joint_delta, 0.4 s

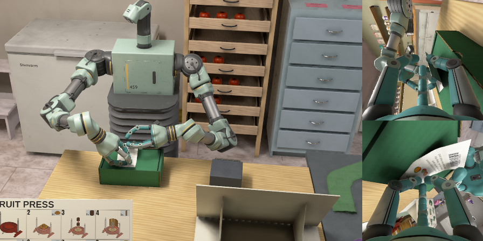R joints 75 21 -58 74 -114 110 88, 545 -17 895, -19 59 -79, -25 75 62, 7, tips 0 -11 146, 11 6 147, -10 6 147. L joints 34 28 -29 117 -108 64 163, 463 -16 930, 17 -97 -15, -54 3 -84, 19, tips 0 17 147, 15 -8 146, -16 -9 147. Torso joints 246. Base. Camera 1977 223 1938, -86 -2 -51, -4 100 2

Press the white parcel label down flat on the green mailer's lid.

R495499497496497496498514t500479507i500500499m500500500 L495502500510496499507501t500500500i500500500m500500500 B500500500
